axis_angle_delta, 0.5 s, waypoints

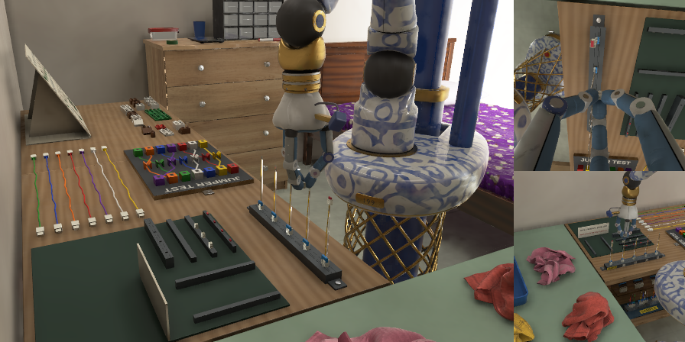R 433 -17 145, 0 6 -100, 54 -84 -5, 0, tips 0 -9 147, 7 6 147, -5 3 145. Camera 1073 298 430, -79 -50 -36, -54 84 1

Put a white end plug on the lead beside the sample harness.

position: -0.7 0.5 0.1; rotation: 0.90 0.44 0.09 0.3; gripper: 0.0; thumb: 0.0 0.5 -0.2; index: -0.5 -0.7 -0.4; middle: 0.1 -0.1 -0.1
